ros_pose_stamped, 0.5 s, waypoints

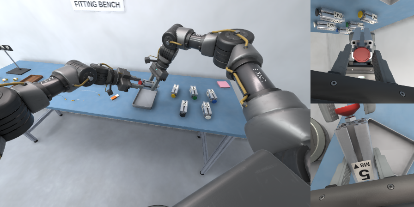R 660 -268 980, 8 44 -89, 100 2 10, 40. L 656 -201 1022, 6 -86 -50, 96 -10 28, 40. Camera 125 -36 1397, 65 -31 -69, -43 -90 0
right_pose: {position: {x: 0.6602, y: -0.2683, z: 0.9796}, orientation: {x: -0.674, y: -0.701, z: -0.192, w: 0.129}}
right_gripper: {position: 0.0399}
left_pose: {position: {x: 0.6559, y: -0.2008, z: 1.0222}, orientation: {x: 0.687, y: 0.528, z: -0.278, w: 0.415}}
left_gripper: {position: 0.0398}

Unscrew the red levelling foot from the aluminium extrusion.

right_pose: {position: {x: 0.6601, y: -0.2681, z: 0.9803}, orientation: {x: -0.674, y: -0.701, z: -0.193, w: 0.129}}
right_gripper: {position: 0.0003}
left_pose: {position: {x: 0.6557, y: -0.2002, z: 1.0225}, orientation: {x: 0.667, y: 0.551, z: -0.292, w: 0.408}}
left_gripper: {position: 0.0228}
